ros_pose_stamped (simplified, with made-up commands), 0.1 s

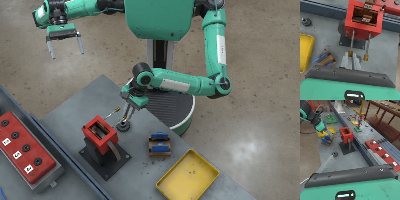R 441 -358 375, 77 36 -53, 53 -82 22, 110. L 625 -87 225, 38 -30 -88, -60 -80 1, 13. Base. Camera 1219 79 1228, -56 -7 -83, -11 99 0
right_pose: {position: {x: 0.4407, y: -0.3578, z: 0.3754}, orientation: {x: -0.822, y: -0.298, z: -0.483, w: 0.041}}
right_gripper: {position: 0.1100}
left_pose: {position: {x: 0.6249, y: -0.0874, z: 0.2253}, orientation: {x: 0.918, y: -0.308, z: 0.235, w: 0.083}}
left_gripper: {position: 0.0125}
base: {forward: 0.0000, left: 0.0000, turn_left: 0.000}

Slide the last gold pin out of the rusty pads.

right_pose: {position: {x: 0.4406, y: -0.3577, z: 0.3755}, orientation: {x: -0.822, y: -0.298, z: -0.483, w: 0.041}}
left_pose: {position: {x: 0.6216, y: -0.0849, z: 0.2253}, orientation: {x: 0.918, y: -0.310, z: 0.235, w: 0.083}}
left_gripper: {position: 0.0004}
base: {forward: -0.0001, left: 0.0001, turn_left: 0.000}
